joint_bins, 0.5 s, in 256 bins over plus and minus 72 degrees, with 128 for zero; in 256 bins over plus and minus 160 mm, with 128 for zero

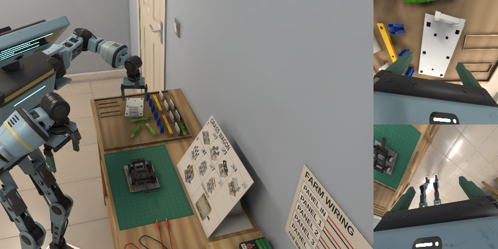R joints 114 38 -67 100 -80 115 -115, 458 -196 330, 0 0 -100, 0 -100 0, 110. L joints 112 111 -109 112 83 -77 -59, 249 589 67, 0 0 -100, -88 -48 0, 109. Torso joints 474. Base. Camera 1216 -944 1220, -32 74 -59, 91 42 5

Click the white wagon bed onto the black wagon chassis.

128 128 128 128 128 128 128 255 128 126 118 126 125 138 129 252 128 128 128 128
